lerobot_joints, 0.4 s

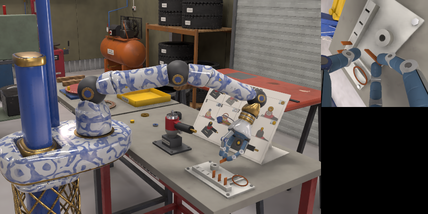R joints 40 71 19 46 -40 99 -27, 437 -370 65, -62 -8 -78, 78 4 -62, 21, tips 0 -33 146, 11 7 147, -5 7 147. Torso joints 588. Base. Camera -423 -1263 637, 51 81 -30, 85 -53 0
{"j1.pos": 40.4, "j2.pos": 71.1, "j3.pos": 19.1, "j4.pos": 45.9, "j5.pos": -40.1, "j6.pos": 98.7, "j7.pos": -26.6, "grip.pos": 15, "thumb_x.pos": 0.0, "thumb_y.pos": -33.4, "thumb_z.pos": 146.4, "index_x.pos": 10.9, "index_y.pos": 7.0, "index_z.pos": 147.4, "middle_x.pos": -5.5, "middle_y.pos": 6.6, "middle_z.pos": 146.9, "t1.pos": 588.4, "forward.pos": 0.0, "left.pos": 0.0, "turn_left.pos": 0.0}

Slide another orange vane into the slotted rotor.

{"j1.pos": 41.0, "j2.pos": 53.7, "j3.pos": 20.7, "j4.pos": 69.7, "j5.pos": -39.3, "j6.pos": 88.6, "j7.pos": -4.3, "grip.pos": 13, "thumb_x.pos": 0.0, "thumb_y.pos": -33.0, "thumb_z.pos": 146.3, "index_x.pos": 9.2, "index_y.pos": 6.6, "index_z.pos": 147.2, "middle_x.pos": -3.1, "middle_y.pos": 5.5, "middle_z.pos": 145.4, "t1.pos": 587.1, "forward.pos": 0.1, "left.pos": 0.0, "turn_left.pos": 0.0}
